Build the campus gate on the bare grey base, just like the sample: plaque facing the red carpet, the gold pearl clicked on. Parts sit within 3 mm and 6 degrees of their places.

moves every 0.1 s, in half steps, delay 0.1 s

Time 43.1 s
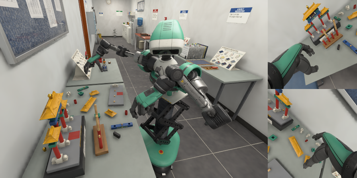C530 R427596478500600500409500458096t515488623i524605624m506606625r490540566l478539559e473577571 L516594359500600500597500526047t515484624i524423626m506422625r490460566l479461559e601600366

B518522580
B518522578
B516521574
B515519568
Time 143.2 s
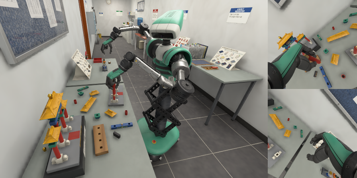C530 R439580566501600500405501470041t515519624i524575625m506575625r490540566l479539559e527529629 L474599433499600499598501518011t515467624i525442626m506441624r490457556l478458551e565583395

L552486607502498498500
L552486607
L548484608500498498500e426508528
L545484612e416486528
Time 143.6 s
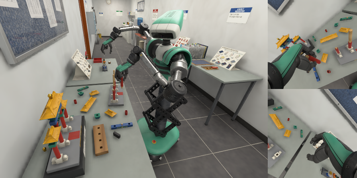C530 R439580566501600500405501470041t515519624i524575625m506575625r490540566l479539559e527529629 L485596455499600500598501519011t515467624i525442626m506441624r490457556l478458551e558585397

L535486615502498498500e407464535
L518490617e400450547
L496494616500498500500e394440562
L476500614e403428567
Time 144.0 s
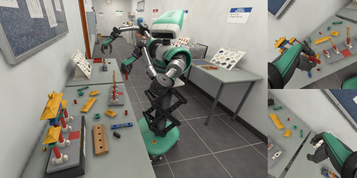C530 R439580566501600500405501470041t515519624i524575625m506575625r490540566l479539559e527529629 L491593478499600500598501520011t515467624i525442626m506441624r490457556l478458551e539579405

L459504610e417426571
L447504607502498500500t503488497i497510497e428424578
R500500500 L443504604e438430585
L442504602502498500500e445450590
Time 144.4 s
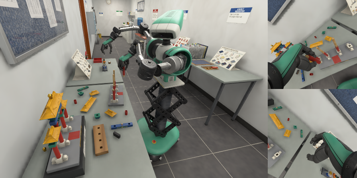C530 R439580566501600500405501470041t515519624i524575625m506575625r490540566l479539559e527529629 L482594500499600499597501522011t515467624i525441626m506441624r490457556l478458551e521564420

L441504604e450474597
L441506604502498500500e458478602
L441508604e468472603
L441510604502498502500e476480602
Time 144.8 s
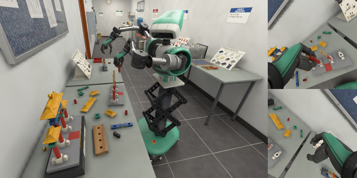C530 R439580566501600500405501470041t515519624i524575625m506575625r490540566l479539559e526529629 L471596521500600498597500524011t515467624i524441626m506441624r490457556l478458551e511556440

L444522598e482492599
L452540585504500502500e488506585
L462562564504500502500
L475582543504498502500
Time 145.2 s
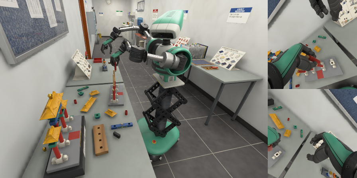C530 R439581566501600500405501470041t515519624i524575625m506575625r490540566l479539559e526529629 L461602540499600498597501525011t515467624i524441626m506441624r490457556l478458551e507553461

L485598524
L495608511502500500500e495588511
L500602502e500596500
L502590500e504590498
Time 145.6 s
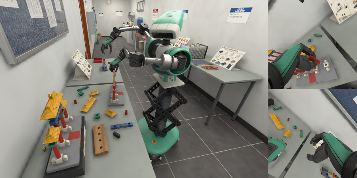C530 R439580566501600500405501470041t515519624i524575625m506575625r490540566l479539559e526529629 L458622545499600499597501526011t515467624i524441626m506441624r490457556l478458551e506564468

L500568498e508570499
L502554500i498511496m500502499e510562501
L500530498e508542501
L500514500
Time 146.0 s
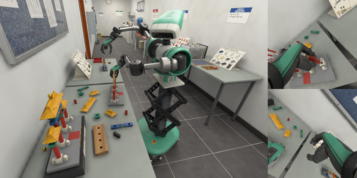C530 R439580566501600500405501470041t515519624i524575625m506575625r490540566l479539559e527529629 L458634545499600500597501526011t515467624i525442626m506441624r490457556l478458551e507580468

hold
hold
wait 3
L502500498
R500500498
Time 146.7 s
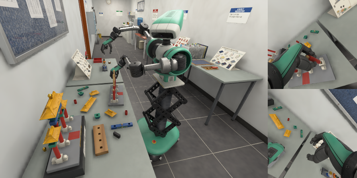C530 R439580566501600500405501470041t515519624i524575625m506575625r490540566l479539559e526529629 L458636545499600500597501525011t515467624i525442626m506441624r490457556l478458551e508583468

hold
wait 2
L500502500
L500506500504500502500
L500510498
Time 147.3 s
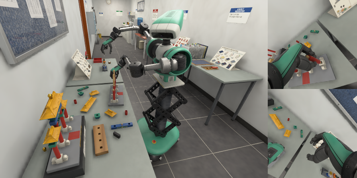C530 R439581566501600500405501470041t515519624i524575625m506575625r490540566l479539559e526529629 L459636544499600500597501525011t515467624i525442626m506441624r490457556l478458551e508583468

L500510498
L500510500502500500500
L500512500
L500512500
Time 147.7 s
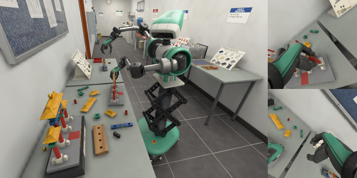C530 R439581566501600500405501470041t515519624i524575625m506575625r490540566l479539559e526529629 L458638544498600502597502525011t515467624i525442626m506441624r490457556l478458551e508584467

L500512498
L500512500e504516502
L500512500e506522503
L502510500e506522503
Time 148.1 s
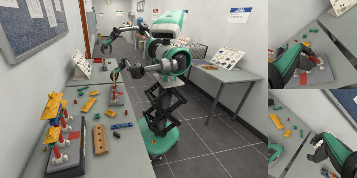C530 R439581566501600500405501470041t515519624i524575625m506575625r490540566l479539559e526529629 L458641544498600502597502525011t515467624i525442626m506441624r490457556l478458551e509586467

hold
hold
hold
L500502500
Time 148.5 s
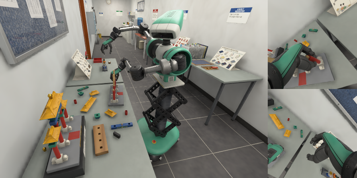C530 R439580566501600500405501470041t515519624i524575625m506575625r490540566l479539559e526529629 L459642544498600502597502526011t515467624i525442626m506441624r490457556l478458551e510589467

Lt502488497m501501500
Lt501494499i498505499m500501500
Lt501500500i500499500m499500500
Lt500501500m499499500
Lt500502500i500499500m500498500
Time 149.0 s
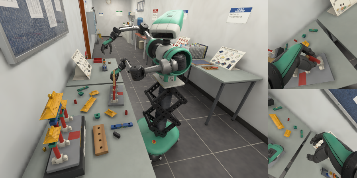C530 R439580566501600500405501470041t515519624i524575625m506575625r490540566l479539559e526529629 L459642544497600502597502525013t514468625i525440627m505441625r490457556l478458551e510589467

Lt500502500i500498500m500497500
Lt500503500i500497500m500496500
Lt501504499i500492499m500495500r500501502l500501501
Lt501502499i499494499m501497500r500502506l501502505
